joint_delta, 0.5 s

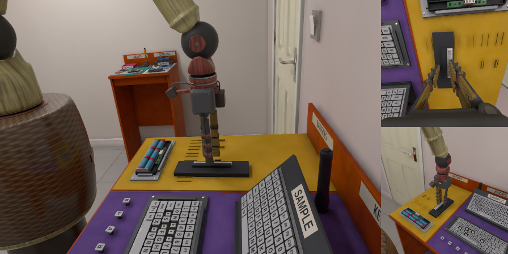R joints 25 20 41 89 0 29 1, 520 -224 53, 0 0 -100, 43 90 0, 28. Torso joints 256. Camera 346 -828 394, 20 90 -39, 96 -25 -11

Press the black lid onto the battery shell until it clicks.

R499521508489500483500472
